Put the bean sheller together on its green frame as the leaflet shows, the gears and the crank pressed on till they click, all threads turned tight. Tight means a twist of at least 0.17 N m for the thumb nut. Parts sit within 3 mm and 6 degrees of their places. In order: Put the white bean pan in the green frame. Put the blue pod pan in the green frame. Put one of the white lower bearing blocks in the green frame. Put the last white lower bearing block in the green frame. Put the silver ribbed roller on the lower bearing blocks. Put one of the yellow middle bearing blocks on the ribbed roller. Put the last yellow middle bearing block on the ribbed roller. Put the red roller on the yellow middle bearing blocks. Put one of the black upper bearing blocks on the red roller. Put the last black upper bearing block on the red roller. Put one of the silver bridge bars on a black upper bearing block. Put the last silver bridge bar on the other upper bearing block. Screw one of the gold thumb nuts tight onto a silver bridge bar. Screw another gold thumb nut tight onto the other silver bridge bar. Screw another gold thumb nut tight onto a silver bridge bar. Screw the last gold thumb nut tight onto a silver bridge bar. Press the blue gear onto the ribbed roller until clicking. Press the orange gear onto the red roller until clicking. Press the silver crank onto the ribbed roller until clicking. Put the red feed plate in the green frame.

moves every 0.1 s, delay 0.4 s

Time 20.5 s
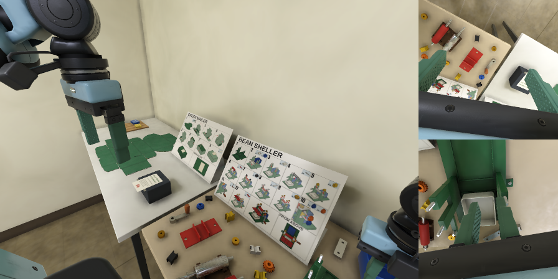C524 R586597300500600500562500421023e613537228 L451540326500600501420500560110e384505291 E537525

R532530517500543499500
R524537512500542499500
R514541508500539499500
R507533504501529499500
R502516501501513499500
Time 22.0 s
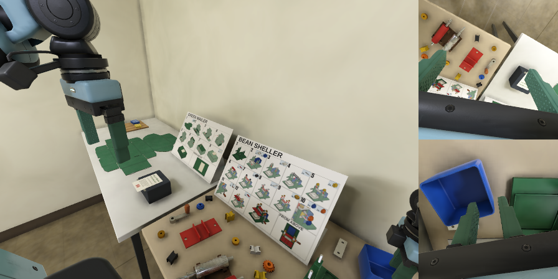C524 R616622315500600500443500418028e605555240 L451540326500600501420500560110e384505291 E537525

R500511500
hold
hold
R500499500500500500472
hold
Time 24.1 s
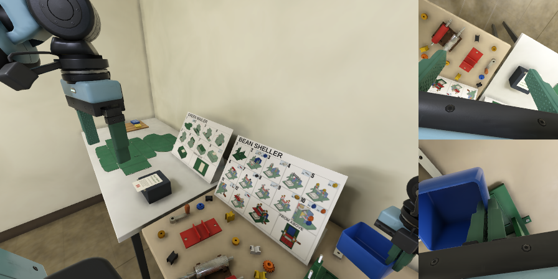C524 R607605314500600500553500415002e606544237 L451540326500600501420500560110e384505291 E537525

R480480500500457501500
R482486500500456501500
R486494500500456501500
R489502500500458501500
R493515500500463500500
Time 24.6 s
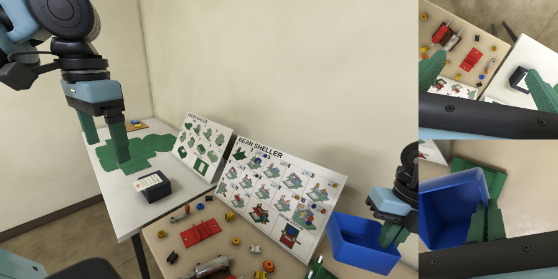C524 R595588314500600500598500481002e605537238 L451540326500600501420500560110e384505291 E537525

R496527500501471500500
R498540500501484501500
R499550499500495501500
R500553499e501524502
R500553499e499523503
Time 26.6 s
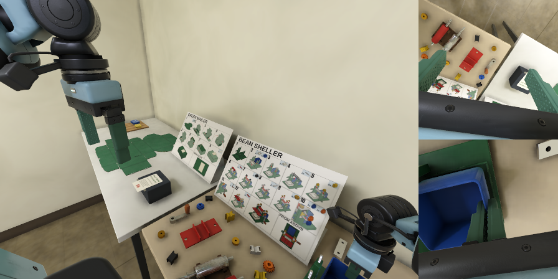C524 R593627318499600499578501562002e601559243 L451540326500600501420500560110e384505291 E537525

R500506500
hold
hold
hold
R499501500
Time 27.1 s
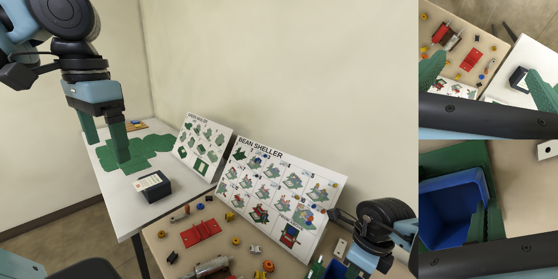C524 R593629318499600499578501562002e600560243 L451540326500600501420500560110e384505291 E537525

R499502500500500500518
hold
hold
hold
R500497499
R500484499
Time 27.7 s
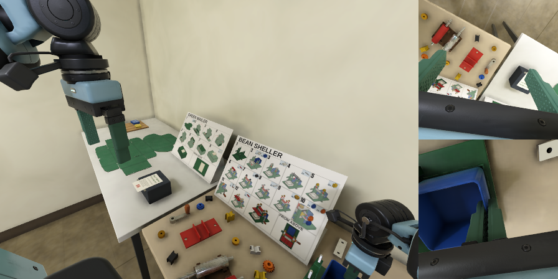C524 R593630318500600499578501562020e600561244 L451540326500600501420500560110e384505291 E537525

R497469499500499500500
R485465493500497500500
R472469484500495500504
R465476476500495500500
R461482470500496500504
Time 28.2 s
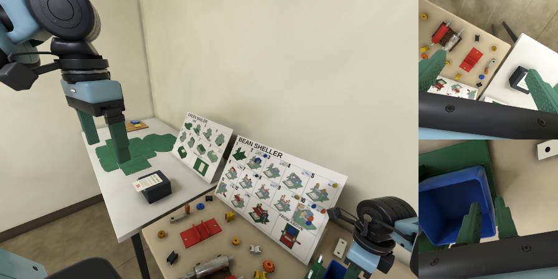C524 R592622318500600500577501563020e601557243 L451540326500600501420500560110e384505291 E537525

R461487464500496501500
R463490460499496501504e512488485
R467494457499496500500
R470497454499496500504
R475500451500497501500
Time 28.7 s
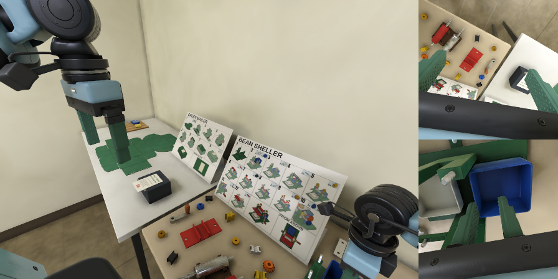C524 R572611302500600500572500570032e609549235 L451540326500600501420500560110e384505291 E537525

R479504449500497501504
R483508448499496500500e512500481
R487512447499496500500e511502481
R493518449499496500500e512508479
R497525452499495501500e512514478
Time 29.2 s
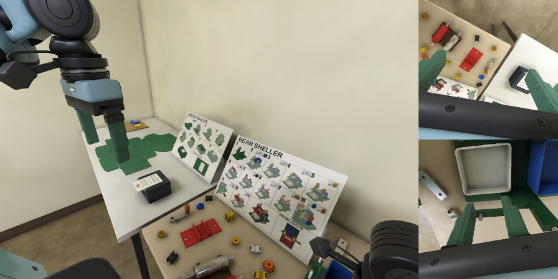C524 R559610278500600500567500574040e615545226 L451540326500600501420500560110e384505291 E537525

R500530464500495501500
R501533476500496500503
R501521488
hold
R500500500
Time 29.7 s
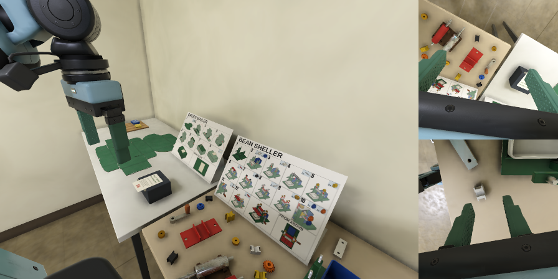C524 R556624251500600500560500580041e621551216 L451540326500600501420500560110e384505292 E537525

hold
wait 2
R499511500
R499522500
R499526500
R499525500
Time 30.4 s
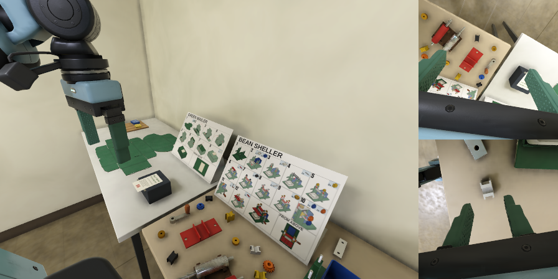C524 R556628249500600499559500581043e622555214 L451540326500600501420500560110e384505291 E537525

R499523500e497512504
R500519500
R500511500
hold
R500501500
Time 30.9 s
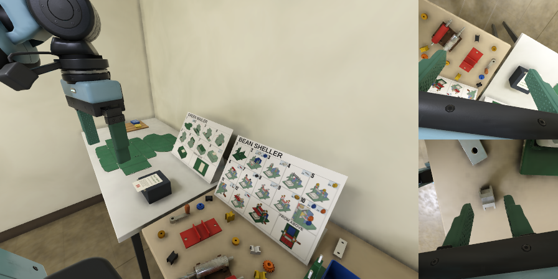C524 R556640249500600499559500581043e620563216 L451540326500600501420500560110e384505291 E537525

R500500500500500500460
R500500500500500500460
R500500500500500500462
hold
hold
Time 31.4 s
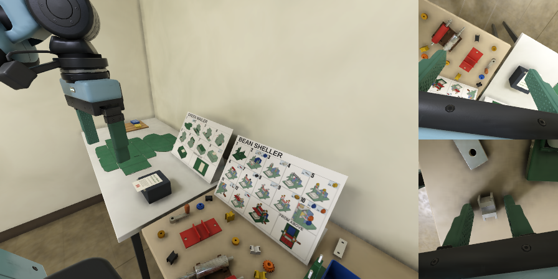C524 R556643249500600499559500581043e620564216 L451540326500600501420500560110e384505291 E537525

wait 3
R504486499500513500500
R509472498500527500500
R517464496499536500500e511480477
R526462493499540500500e513477467
R533461491500541499500e513477458
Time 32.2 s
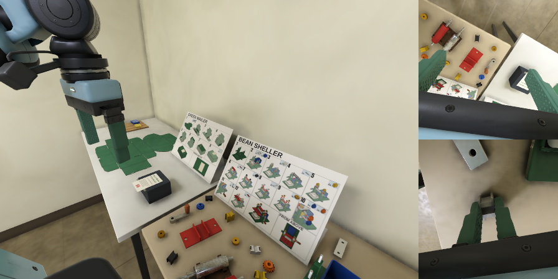C524 R556642249500600499561500579018e621563214 L451540326500600501420500560110e384505291 E537525

R537463489500540499500e510479453
R539464489499540499500e508481451
R540466489499540500500e503484453
R538469489499542500500e500487458
R535472490499543499500e499490463
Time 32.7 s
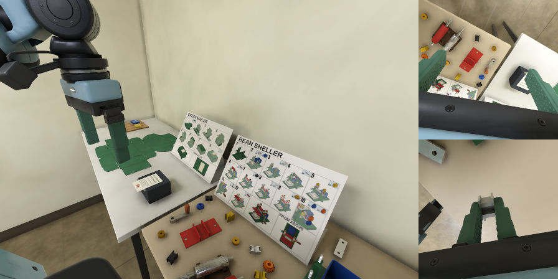C524 R569622246500600500598500520018e627552195 L451540326500600501420500560110e384505291 E537525

R526480492499543499500e498493474
R517487495500540499500
R509494498500525499500
R503498500500509500500
hold
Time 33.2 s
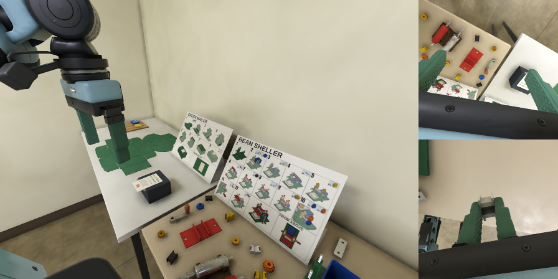C524 R589604240499600499578500437018e627546173 L451540326500600501420500560110e384505291 E537525

hold
hold
B501503500
B502508500
B504513500
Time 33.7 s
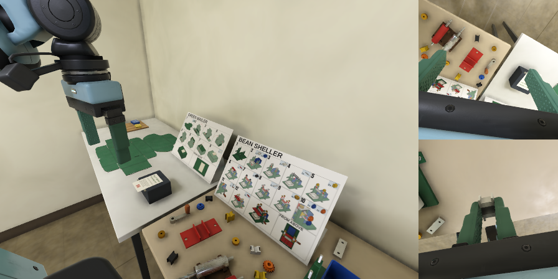C524 R592603239499600499561500421018e627546171 L451540326500600501420500560110e384505292 E537525

B505519501
R499500501 B507524501
B508527501
B509530501
B509533501
B510535501
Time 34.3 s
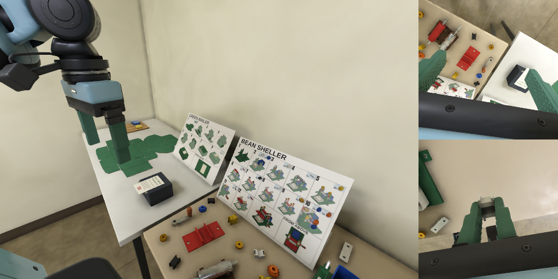C524 R592603239499600500562500421018e627546171 L451540326500600501420500560110e384505292 E537525

B511536501
B511536501
B510534501
B509532501
B508530501
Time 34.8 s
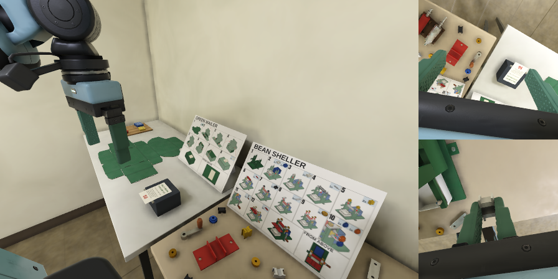C524 R592603239500600500562500421018e627546171 L451540326500600501420500560110e384505292 E537525

B508527501
B507523501
B505518501
B504513500
B502508500
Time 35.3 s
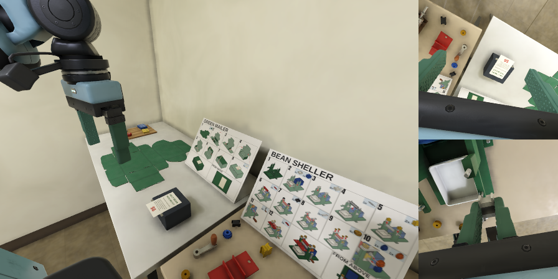C524 R592603239500600499562500421018e628546171 L452540326500600501420500560110e384505291 E537525

hold
hold
hold
hold
hold
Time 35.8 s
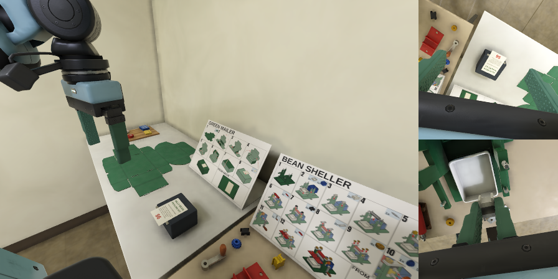C524 R592603239500600499562500421018e627546171 L451540326500600501420500560110e384505291 E537525

R511490503
R524481506
R534478509
R537480510
R532493508
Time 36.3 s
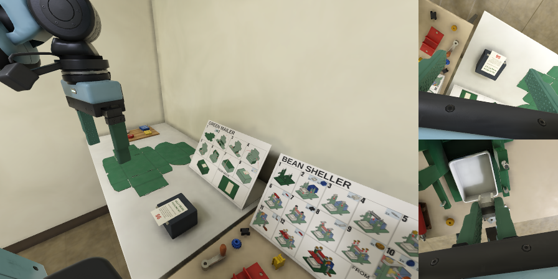C524 R594601240500600499562500421018e627545170 L451540326500600501420500560110e384505291 E537525

R523508506
R512521503
R504527501
R500519500
hold
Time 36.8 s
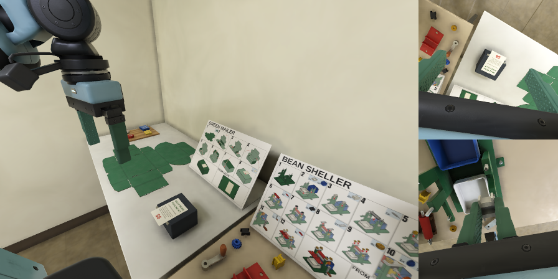C524 R609595244499600499562500421018e627545169 L451540326500600501420500560110e384505291 E537525

hold
hold
R500503500
R499507500
R499510500
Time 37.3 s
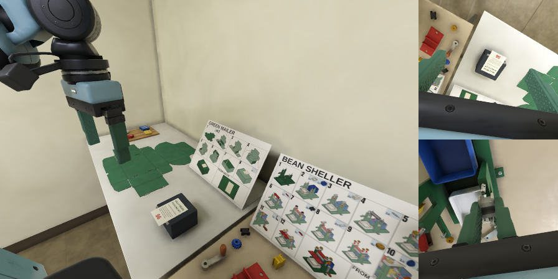C524 R611603244499600500562500421018e627547169 L451540326500600501420500560110e384505292 E537525

R500511500e500500501
R500516500
R500520500
R500524500
R500524500
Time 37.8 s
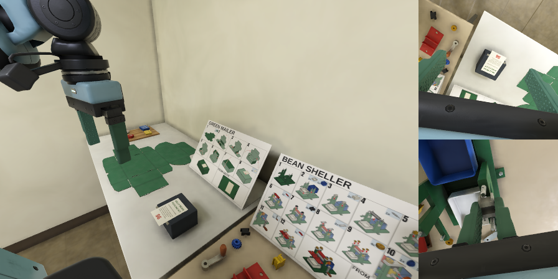C524 R611608245499600500562500421018e627548169 L452540326500600501420500560110e384505292 E537525

R500523500
R500519500
R500511500
R500504500
hold
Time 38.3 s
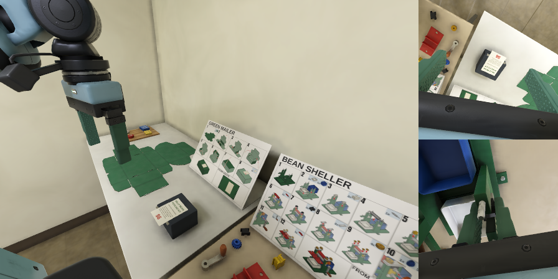C524 R611619245499600500562500421018e628552170 L452540326500600501420500560110e384505292 E537525

hold
R500500500500500500510
hold
hold
hold
R500497500
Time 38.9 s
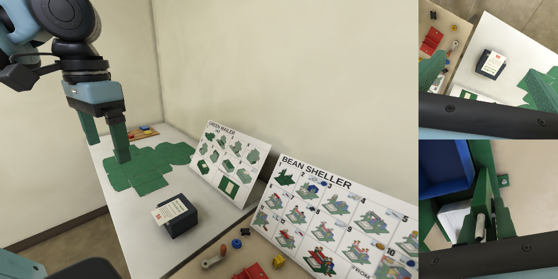C524 R611622245499600500562500421018e628553171 L452540326500600501420500560110e384505292 E537525

R500483500
R501466500500501500500
R500455501500502500500e499482499
R498452503500504500500
R492455512500509500500
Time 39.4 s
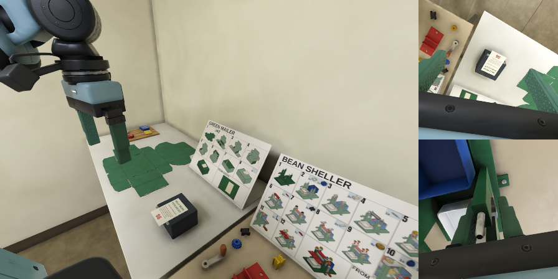C524 R611617245499600500561500421028e627553170 L452540326500600501420500560110e384505292 E537525

R486462522499513500503
R479476532499514500500
R474491539500513500503
R472503541500512500500e497493548
R472510540500511500500e494495548
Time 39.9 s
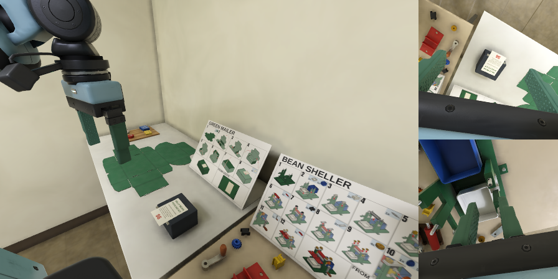C524 R608595250500600500551500414031e628544175 L452540326500600501420500560110e384505292 E537525

R472516540500511500500e492501547
R472520539500510500504e490505545
R474523538501509500500e487508544
R474525537501509500500e485510542
R475528535500510500500e483512540
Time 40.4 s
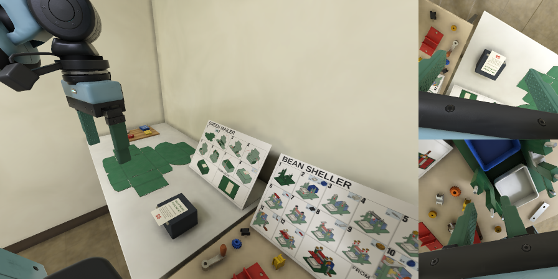C524 R593597271500600499530499404034e625540202 L451540326500600501420500560110e384505292 E537525

R477529534500510500504
R477532532501511500500
R479535529501512500500
R484536522501512500500
R490533515500512500500
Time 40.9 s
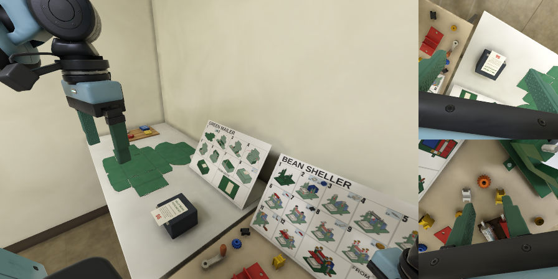C524 R579611291500600499511499401042e616547225 L452540326500600501420500560110e384505292 E537525

R495520507500508500500
hold
hold
hold
hold
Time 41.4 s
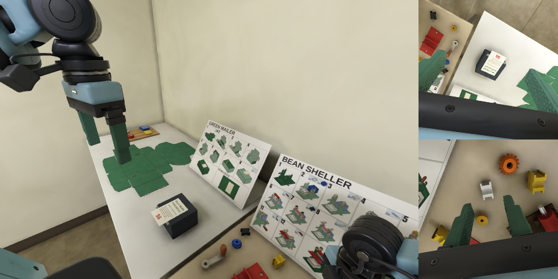C524 R571628302499600499490499400042e608557236 L452541326500600501420500560110e384505292 E537525

hold
R500511500
R500521500500501500500
R500526500
R501525500500501500500
R500523500
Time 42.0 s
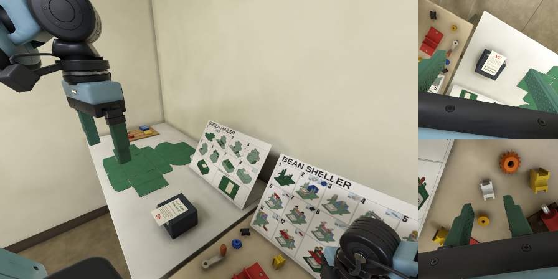C524 R571629302499600499490499400042e608558237 L452541326500600501420500560110e384505292 E537525

R499520500
R500512500
hold
hold
R500499500500500500460
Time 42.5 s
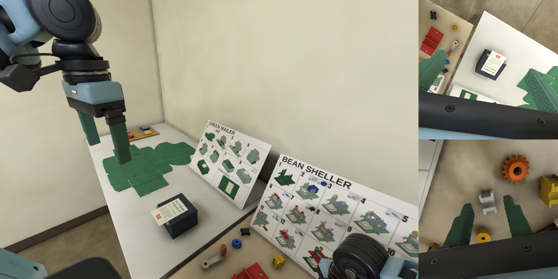C524 R571642302499600499489499401042e606565237 L452541326500600501420500560110e384505292 E537525

R500499500500500500460
R500500500500500500463
hold
hold
hold
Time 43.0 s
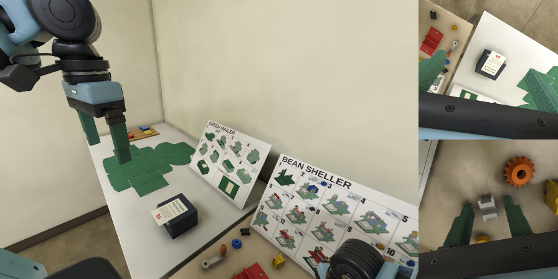C524 R571643302499600499489499401029e606565237 L452541326500600501420500560110e384505292 E537525

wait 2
R502486497501495500500e505488498
R504471494501489500500
R508462488500487500500
R512460481499486500500
R515459478500486500500
R515461476500487500500
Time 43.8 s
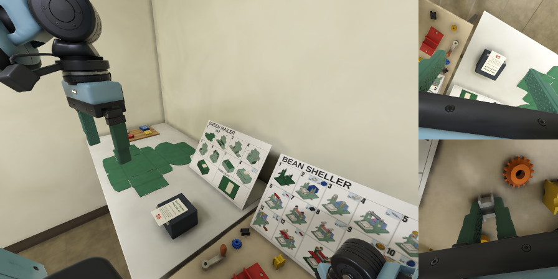C524 R572639301500600500494500400018e608560236 L451540326500600501420500560110e384505291 E537525

R516462474499488500500
R517464473499488500500
R518465472500488500500
R518466471500487500500
R518469471499486501500e510483467
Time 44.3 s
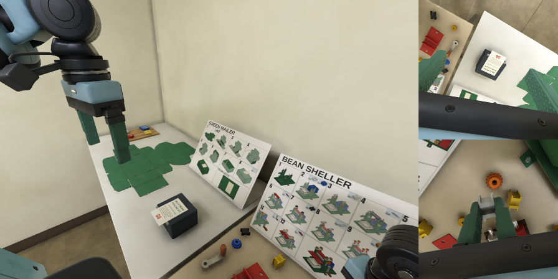C524 R580615288500600500522500402018e618548222 L451540326500600501420500560110e384505292 E537525

R518475472499485500500
R515486477500484500500
R511499483500484500500
R506512491500489500500
R502520497499494500500
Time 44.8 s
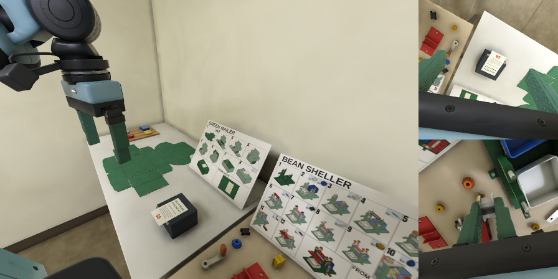C524 R589599274500600500544500410018e624540204 L451540326500600501420500560110e384505292 E537525

R500515499
hold
R500501500
hold
hold
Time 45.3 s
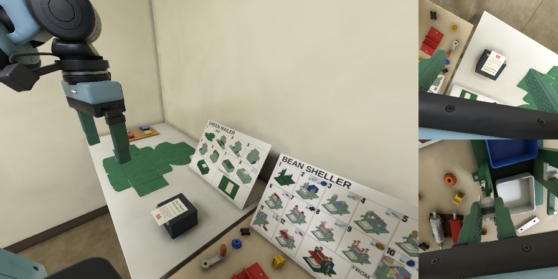C524 R593603268500600499562500421018e626543199 L451540326500600501420500560110e384505291 E537525

hold
R500503501
R499507501
R499510500
R500511500501500500500
R501515500
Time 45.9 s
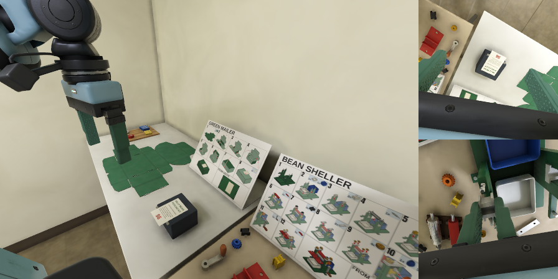C524 R593604268500600499561500421018e626543199 L452540326500600501420500560110e384505292 E537525

R501520500
R500523500
R500524500
R500523500
R500520500e500506502
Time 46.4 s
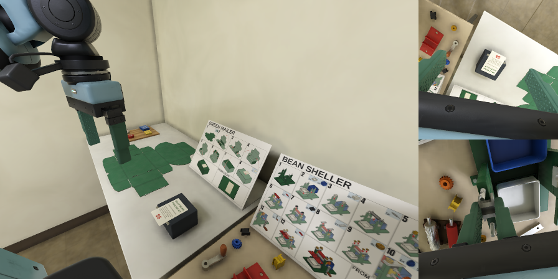C524 R593611268499600500561500421018e626547199 L452540326500600501420500560110e384505292 E537525

R500512500
hold
hold
hold
E492505
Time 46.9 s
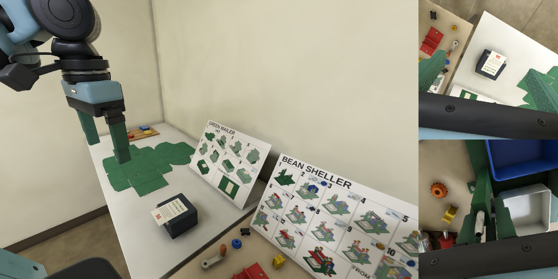C524 R593622268500600500561500421018e626551200 L451540326500600501420500560110e384505291 E537525

E468521
E435542
E404562
E386574
E386573
E406561
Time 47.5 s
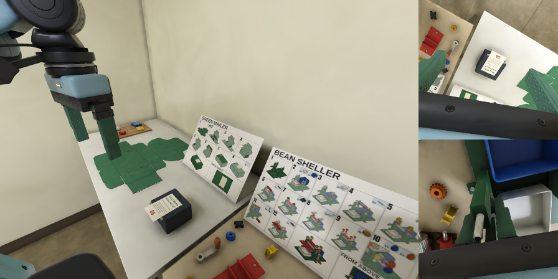C531 R585620283500600500574500432018e629549222 L436538317500600501411500546110e375503272 E527531

E440539
hold
hold
hold
hold
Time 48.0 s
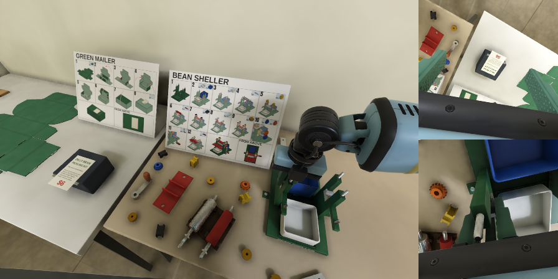C549 R549613319500600500597500475018e617543286 L402531279500600501400500498110e369496211 E499549

hold
hold
R500500500500500500510
hold
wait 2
R500498500
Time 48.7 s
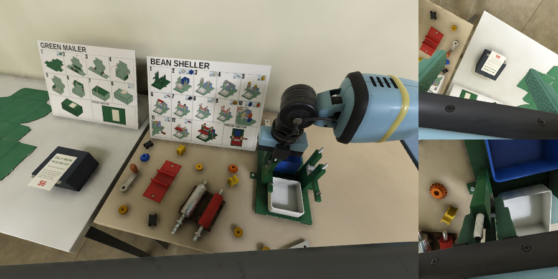C550 R546613321500600500598500479028e615542291 L400531276500600501400500494110e370496206 E497550

R500485500
R500469501
R499460501500501500500
R497462501500502500500
R486472505500504500500
R472485509499505500505e474489517
